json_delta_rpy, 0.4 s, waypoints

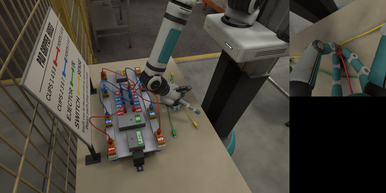R 373 193 28, -63 -9 -77, 75 17 -64, 15, tips 0 -15 147, 113 -37 129, 13 10 148, -12 10 148, -113 -36 129. Base. Camera 675 710 668, -16 -67 -73, -97 22 1

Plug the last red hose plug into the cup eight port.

{"arm": {"position": {"x": -0.3, "y": -0.4, "z": 31.1}, "grip": 0.01, "thumb": {"thumb_x": 0.0, "thumb_y": -0.5, "thumb_z": 0.1}, "index": {"index_x": -0.5, "index_y": 0.0, "index_z": -0.3}, "middle": {"middle_x": -11.2, "middle_y": -2.4, "middle_z": -5.3}, "ring": {"ring_x": 10.0, "ring_y": -2.1, "ring_z": -4.1}, "little": {"little_x": -0.1, "little_y": 0.1, "little_z": -0.1}}, "base": {"forward": 0.3, "left": 1.0, "turn_left": 0.0}}
